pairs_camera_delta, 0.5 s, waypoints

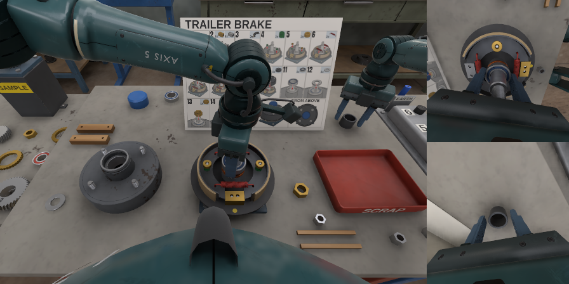R 415 -72 633, 0 67 74, 87 37 -33, 53. L 43 39 439, 0 67 74, -26 71 -65, 51. Base. Camera 451, 0 -66 -75

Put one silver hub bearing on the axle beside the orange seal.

R: position x=+0 y=+0 z=+0 rotation rx=+0.3 ry=+0.0 rz=+0.0 | L: position x=+0 y=+4 z=+4 grip=-6
